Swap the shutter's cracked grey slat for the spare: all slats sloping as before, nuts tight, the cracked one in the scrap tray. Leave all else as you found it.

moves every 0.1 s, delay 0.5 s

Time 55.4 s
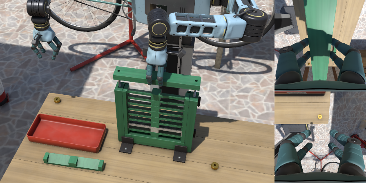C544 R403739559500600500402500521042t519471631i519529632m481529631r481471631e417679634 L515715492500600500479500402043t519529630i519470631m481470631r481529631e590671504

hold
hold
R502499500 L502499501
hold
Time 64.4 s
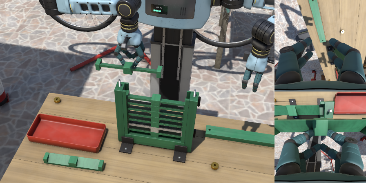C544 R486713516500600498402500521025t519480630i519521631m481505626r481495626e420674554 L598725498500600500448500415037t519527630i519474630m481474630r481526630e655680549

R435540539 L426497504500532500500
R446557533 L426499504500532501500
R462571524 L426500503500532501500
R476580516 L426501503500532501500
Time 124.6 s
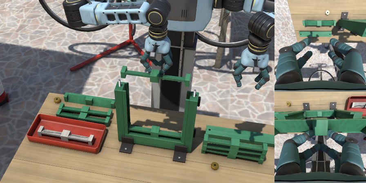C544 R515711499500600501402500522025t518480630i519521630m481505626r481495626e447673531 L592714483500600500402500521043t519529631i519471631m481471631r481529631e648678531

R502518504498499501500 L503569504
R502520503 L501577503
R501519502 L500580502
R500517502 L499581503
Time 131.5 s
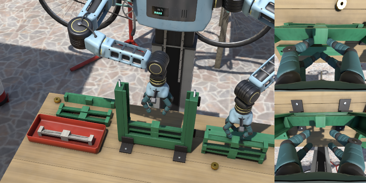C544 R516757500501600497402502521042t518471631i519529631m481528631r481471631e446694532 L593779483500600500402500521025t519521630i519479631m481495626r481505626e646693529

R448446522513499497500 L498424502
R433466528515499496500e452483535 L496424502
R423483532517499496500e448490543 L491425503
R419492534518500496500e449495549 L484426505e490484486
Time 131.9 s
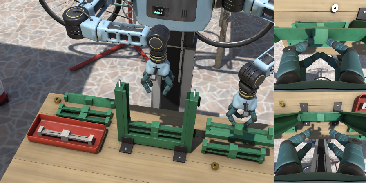C544 R515730500501600498402501521042t518471631i519529631m481529631r481471631e444682531 L593757483500600499402500521025t519521630i519479631m481495626r481505626e650687533

R418497535518500496500e453498553 L472432508
R417499535518500496500e459500554 L461439510
R417501536518500497500e465502554 L448451513
R417504536518500497500e472505551 L439463515
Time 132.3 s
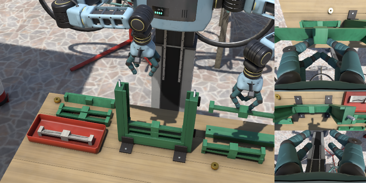C544 R497717508504599511402502521042t518471631i519529631m481529631r481471631e431677541 L592734483500600499402500521025t519521630i519479631m481495626r481505626e650683534

R420513536519500497500e477510548 L433477517
R424524535518499497500e482511545 L430487518
R434541534518499497500e488512535 L428493518
R445556531518499497500 L427497518
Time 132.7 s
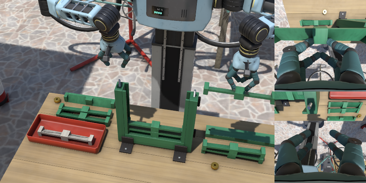C544 R472716518508595529402502521042t518471631i519529631m481529631r481471631e416677558 L582714485500600499402500521025t519521630i519479631m481495626r481505626e645677526

R461570526518500497500 L427499518
R475579521518500498500 L427500518
R488585517516499498500 L427500518
R496587514514499499500 L428502518
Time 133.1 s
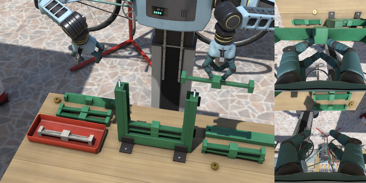C544 R446724530512587549402502521042t518471631i519529631m481529631r481471631e410680572 L558708491501600500402501521025t519521630i519479631m481495626r481505626e631674513

R501588513509499499500e512529477 L433512517
R503587512 L442524515
R503579511 L459534511
R503569510499500501500 L477537507
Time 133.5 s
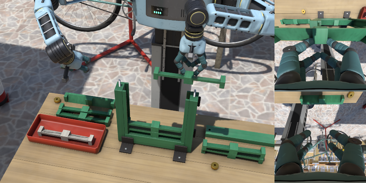C544 R438745535515576563402501521042t518471631i519529631m481529631r481471631e410687573 L538708495501600500402501521025t519521630i519479631m481495626r481505626e611671503

R503552508 L491533503i500535482
R503536506 L498526501
R502520503 L501516501
hold
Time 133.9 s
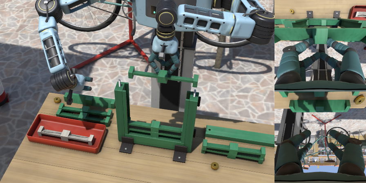C544 R438772539515570570402501521042t518471631i519529631m481529631r481471631e414696566 L518714499501600500402501521025t519521630i519479631m481495626r481505626e593671500

hold
hold
hold
hold
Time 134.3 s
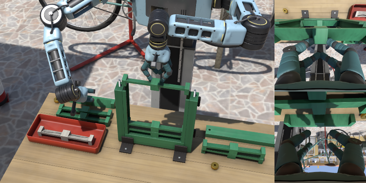C544 R439786541515570570402500521042t518471631i519529631m481529631r481471631e417702563 L516723500500600500402500521025t519521630i519479631m481495626r481505626e592676499

hold
hold
R503499500 L503499501
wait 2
L503500501
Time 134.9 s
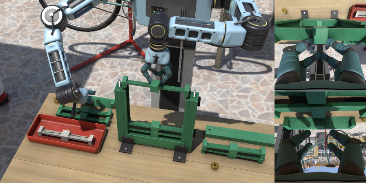C544 R439787541515571569402500521042t518471631i519529631m481529631r481471631e417702563 L516724500500600500402500521025t519521630i519479631m481495626r481505626e592676499

L502500501
hold
hold
L502499500498500500500
L502499500497499499500
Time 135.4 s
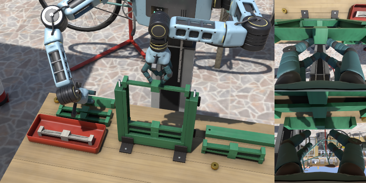C544 R439787540515571569402500521042t518471631i519529631m481529631r481471631e417702563 L516724500500600500402500521025t519521630i519479631m481495626r481505626e592676499

L502500500
L502501501
L502503501499500500500
L502506501
L502509501
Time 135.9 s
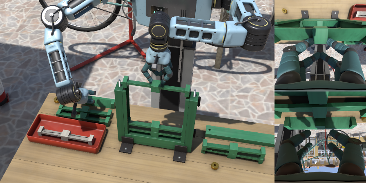C544 R439787540515571569402500521042t518471631i519529631m481529631r481471631e417702563 L516724500500600499402500521025t519521630i519479631m481495626r481505626e592676499

L501511501
hold
L501505501t500479492
hold
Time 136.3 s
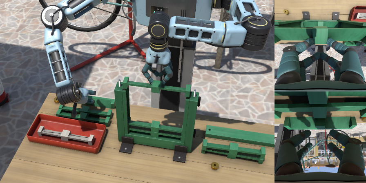C544 R439787541515571569402500521042t518471631i519529631m481529631r481471631e417702563 L516725500501600497402501521025t519521630i519479631m481495626r481505626e592676499

hold
hold
R504508509 L502516501
R506517517 L501533501
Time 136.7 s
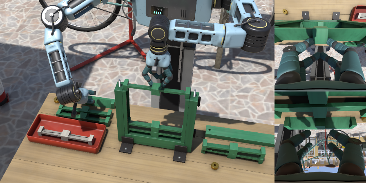C544 R439787540515571569402500521042t518471631i519529631m481529631r481471631e417702563 L516728500501600497402501521025t519521630i519479631m481495626r481505626e592677499

R507524524 L501549501
R507525526 L501558501
R506521523 L501562501
R505516518 L502564501
L502564501
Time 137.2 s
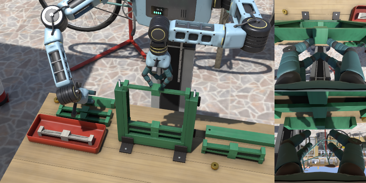C544 R439788542515571569402500521042t518471631i519529631m481529631r481471631e417703564 L516730500501600497402501521025t519521630i519479631m481495626r481505626e592679499

R502505506500500500500 L502562501
L502552501
L502540501
L502524501
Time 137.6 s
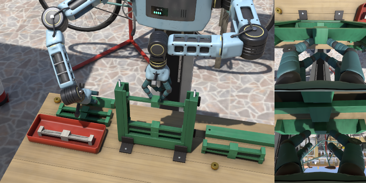C544 R441795549515571569402500521042t518471631i519529631m481529631r481471631e417706566 L516748500501600497402502521025t519521630i519479631m481495626r481505626e592688499

hold
L501504501
hold
hold
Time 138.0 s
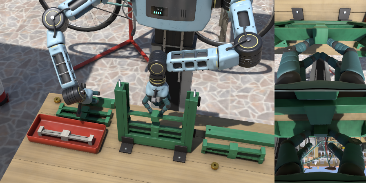C544 R441797551515571569402500521042t518471631i519529631m481529631r481471631e417706567 L516768500501600497402502521025t519521630i519479631m481495626r481505626e591696500

hold
R501499500t500511501i500489501m500489501r500512500 Lt500489497i500519493m500509496r500491496
L501498501t500501500i500501500m500501500r500501500
Rt500505500i500495500m500495500r500505500 Lt500502500i500498500m500498500r500502500
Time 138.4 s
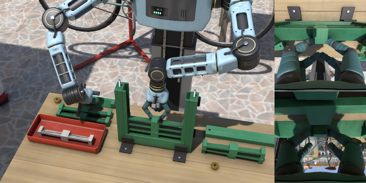C544 R441797551515571569402500521042t518471631i519529631m481529631r481471631e417706567 L516771500501600497402502521025t519521630i519479631m481495626r481505626e590697501

Rt500506497i500489496m500490496r500510496 Lt500504500i500496500m500496500r500504500
Rt500515493i500476489m500479490r500521490 Lt500507500i500493500m500486502r500513502
Rt500523490i500466483m500469484r500531483 Lt500508501i500493500m500483504r500516504
Rm500477487r500524486 L501498500t500503501i500496500m500484504r500516504
Rt500524490i500465482m500483490r500517490 L502495501m500489502
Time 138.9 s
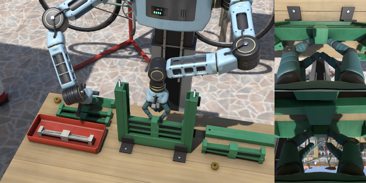C544 R441797551515571569402500521029t518478632i519523632m481521632r481480631e417706566 L516771500501600497402501521028t519522630i519478631m481494626r481507626e590697501

R501498501m500483491 L502483501m500493501r500507501
R500495501 L501468501
R500484500 L501450501
R500470499 L501436500
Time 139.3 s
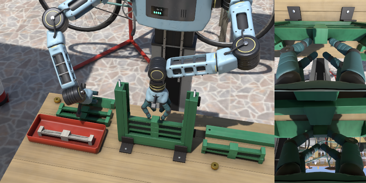C544 R441797551515571569402500521025t518480630i519521631m481505625r481495625e417706566 L516771500501600497402501521043t519530631i519471631m481478630r481522630e590697501

R500457496 L501428501
R500450493 L502427501
R499452491 L502437501e500469498
R499458491 L502451501
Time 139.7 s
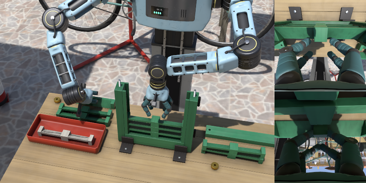C544 R441797551515571569402500521025t518480630i519521631m481505626r481495625e416706567 L516765500501600497402501521042t519529631i519471631m481472631r481528631e591694500

R499472494 L501469501
R500484497
L501493501
hold
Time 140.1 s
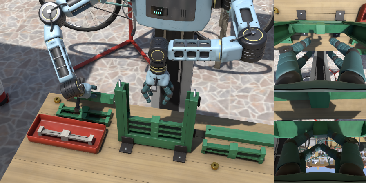C544 R441782549515571569402500521025t518480630i519521631m481505626r481495625e413699570 L516741500500600497402501521042t519529631i519471631m481472631r481528631e593684499

hold
hold
R501483497498500501500 L504484500
R500466492494500502500 L508469499
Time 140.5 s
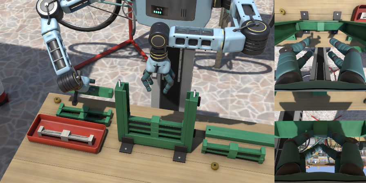C544 R440776547515571569402500521025t518480630i519521631m481505626r481495625e412697571 L516734500501600497402501521042t519529631i519471631m481472631r481528631e593680499

R499444487488500503500 L523455496
R498430485482500504500 L540451493
R499420483478500505500 L559460489
R499416481476500506500 L573474486501500500500
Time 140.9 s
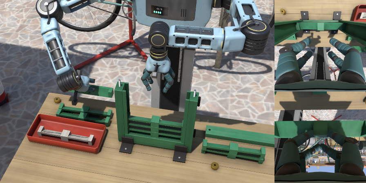C544 R440775547515571569402500521025t518480630i519521631m481505626r481495625e412696571 L517733500501600497402501521042t519529631i519471631m481472631r481528631e593679499

R500416479476500506500 L581487484
R499417477476500506500 L584495483
R499419476476500506500 L585499483501499499500
R501420474476500506500 L585501483
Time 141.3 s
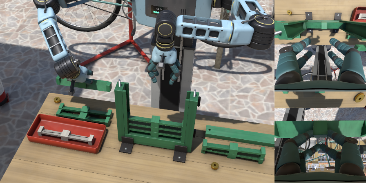C544 R440756542512582556402500521025t518480630i519521631m481505626r481495625e408688580 L526719497500600497402501521042t519529631i519471631m481472631r481528631e602674500

R508423472476500506500 L585506483501499499500
R518428470476500506500e503480484 L583513484501499499500
R537441468476500506500 L579526485
R555456468475499506500 L571540486
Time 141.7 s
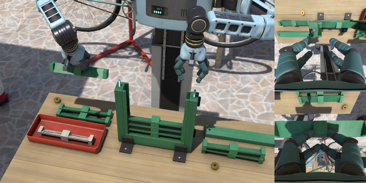C544 R439731534506594532402499521025t518480630i519521631m481505626r481495625e407681587 L551716492500600498402500520042t519529631i519471631m481472631r481528631e625675508

R571474471475499505500 L558556489501499499500
R580489474475499505500 L543568492
R584499477475500504500e521483447 L527577496
R586504478475500504500e529482440 L515582499
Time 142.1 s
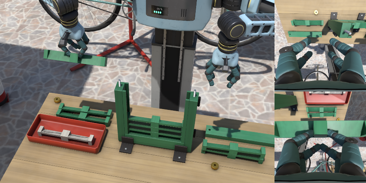C544 R443708524500600507402499521025t518480630i519521631m481505626r481495625e407676584 L576719487499600499402500519042t519529631i519471631m481472631r481528631e643679523

R587506478474499504500e539480435 L507585501500499500500e498514498
R587507478474499504500 L503584502
R588507478474499504500 L502578502
R587510478475499504500 L501568503
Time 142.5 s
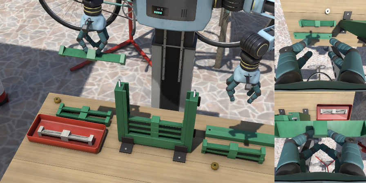C544 R466702514493598480402497521025t518480630i519521631m481505626r481495625e411671569 L591738484500600500402500518042t519529631i519471631m481472631r481528631e650683533

R580523480477499504500 L500552503
R568538483479499503500 L500536503
R546551489485499502500 L499521502
R525557496
